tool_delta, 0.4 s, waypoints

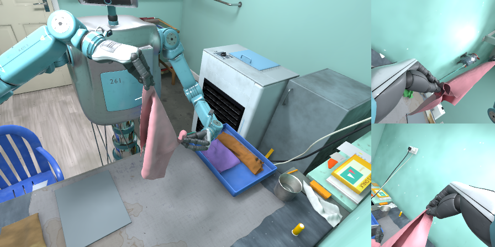R -70 273 483, 59 81 -2, 67 -51 -53, 0, tips 15 41 125, 21 50 125, 4 45 124. L 51 543 558, -90 -26 -35, -37 5 93, 0, tips 14 -39 126, 21 -51 126, 4 -48 126. Base. Camera 814, 6 64 77, 100 -9 0

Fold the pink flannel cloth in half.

R517508502498489499500t503525489i498483492m501494497 L470496523502512494500t501481494i499511495m500504497 B500500500
